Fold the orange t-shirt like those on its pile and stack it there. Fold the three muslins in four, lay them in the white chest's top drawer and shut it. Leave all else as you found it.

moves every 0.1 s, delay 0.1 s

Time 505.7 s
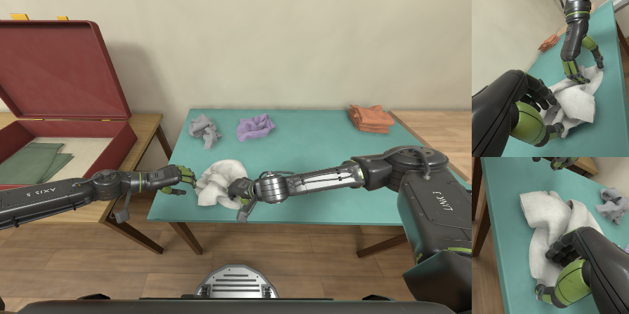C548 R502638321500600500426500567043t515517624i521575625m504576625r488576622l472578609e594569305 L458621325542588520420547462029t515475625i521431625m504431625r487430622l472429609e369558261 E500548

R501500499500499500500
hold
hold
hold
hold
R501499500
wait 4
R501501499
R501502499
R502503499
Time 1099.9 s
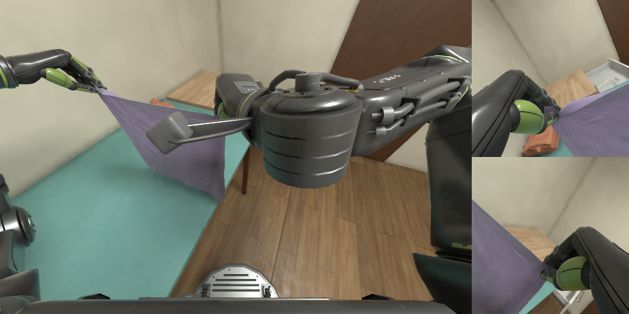C548 R492547321473583549484446582000t516542625i521553626m504548626r488547622l473549609e580525308 L409547356534583545472554421000t513457624i521448626m503450627r487453622l472451610e382583275 E500548

R501499499
hold
hold
R503503502 L502502502
R505507506 L504507506501500500500
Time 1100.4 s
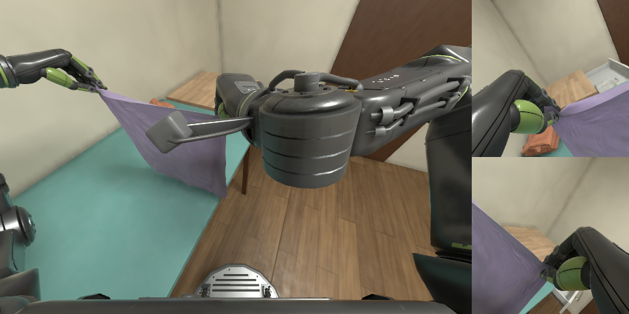C548 R492547321473583550485446582000t516542625i521553626m504548626r488547622l473549609e580525308 L409547356534583545472554421000t513457624i521448626m503450627r487453622l472451610e382583275 E500548

R507510510501499501500 L507511510
R508512513 L508512513501500500500
R508513514502500500500 L508512514502499499500
R508513515 L508512514502499499500
R508512515502500501500 L507512515502499500500
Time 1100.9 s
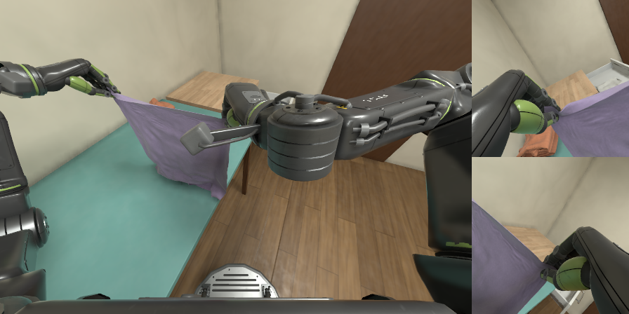C548 R495554328473582551484444581000t516542625i521553626m504548626r488547622l473549609e585532308 L412553363535581547473556422000t513457624i521448626m503450627r487453622l472451610e385587276 E500548

R508512515503500501500 L507511515502499500500
R508512515 L508512515503499499500
R508512514502500501500 L508512514503499499500
R508513514502500501500e511512496 L508513514502499500500
R507514514502500500500e509512497 L508513514502499500500
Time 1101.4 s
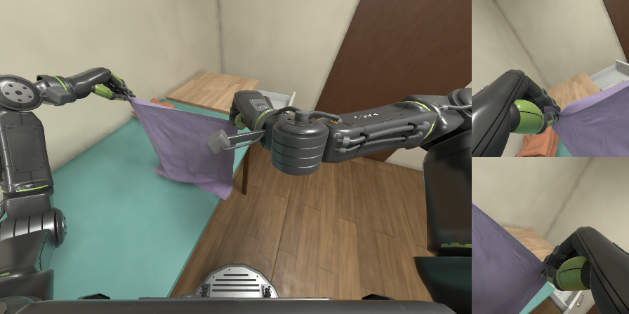C548 R499561337472579554485441579000t516542625i521553626m504548626r488547622l473549609e592540306 L416561372535579550475560424000t513457624i521448626m503450627r487453622l472451610e390592279 E500548

R507514513503500500500e508512497 L507514513502499499500e512511505
R508514513503500501500 L507514513502499499500
R507514513502500501500 L507514513503499500500
R507514512502500501500 L507514512503499500500
R507515512502500501500 L506515512
